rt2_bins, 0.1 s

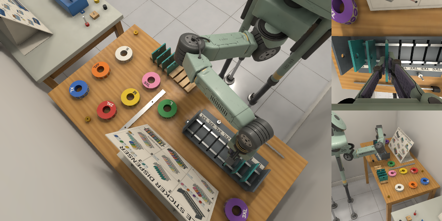R 651 208 97, 5 9 -100, 0 -100 -9, 5. Base. Camera 896 109 904, -22 -26 -94, -70 72 -3

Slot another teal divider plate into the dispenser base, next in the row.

0 128 128 126 128 128 128 255 128 128 128
